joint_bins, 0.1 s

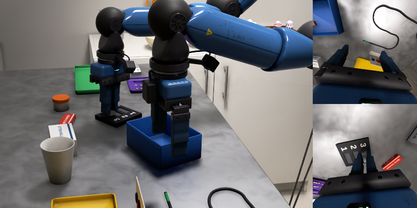R joints -5 46 48 1 -91 67, 697 -161 38, 6 3 -100, 88 46 7, 14. L joints 1 46 64 0 -110 -1, 678 228 128, 0 0 -100, 0 100 0, 94. Torso joints 737. Camera 970 1002 528, -30 -88 -37, -95 33 0

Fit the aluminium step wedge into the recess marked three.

128 129 125 128 130 128 1 128 128 128 128 128 128 255 128
